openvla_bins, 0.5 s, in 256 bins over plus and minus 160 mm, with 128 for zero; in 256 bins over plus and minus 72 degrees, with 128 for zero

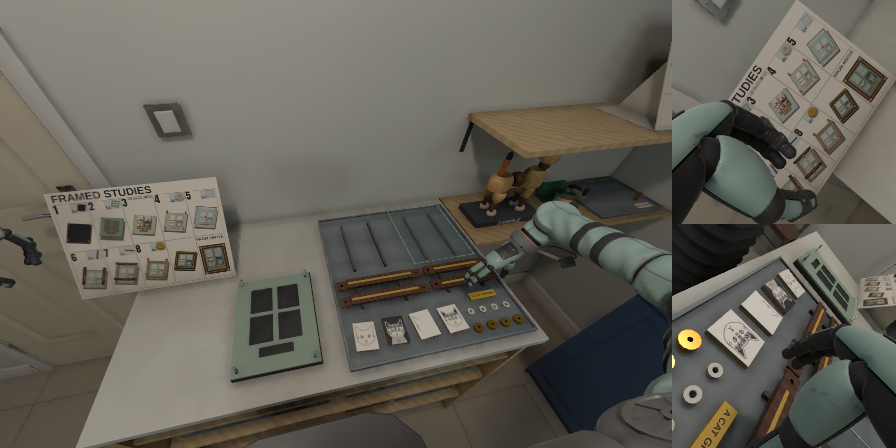R 392 142 672, -1 72 69, -98 13 -15, 81, tips 12 -11 103, 20 89 104, 5 90 105. L -527 77 428, 0 73 69, -5 69 -72, 30, tips 12 -18 104, 17 -61 105, 4 -61 105. Base. Head -12 42. Camera 665, 0 -72 -69

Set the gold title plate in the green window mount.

147 154 155 128 128 128 255 128 128 128 128 128 128 128 128 128 128 128 128 128 128 128 97 128 128 128 128 128 128 128 128 128 128 128 128 128 128
